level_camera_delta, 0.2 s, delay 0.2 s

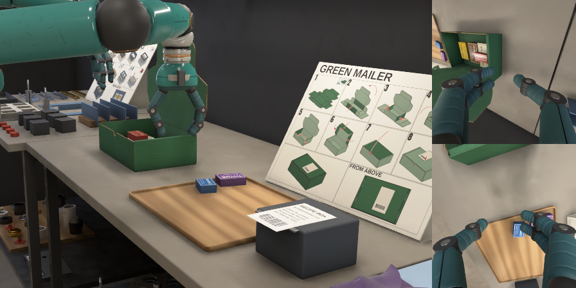R -83 263 1265, 0 100 0, 96 0 29, 52, tips 0 -35 146, 12 34 146, -12 34 146. L -320 211 1683, 30 86 -40, -40 50 77, 30, tips 0 24 146, 12 -23 147, -12 -23 147. Base. Camera 385, 0 23 97, 100 -1 0

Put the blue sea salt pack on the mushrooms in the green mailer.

R564497433499507500503t500498500i500501500m500501500 L500500500500500500501t500500500i500500500m500500500 B500500500
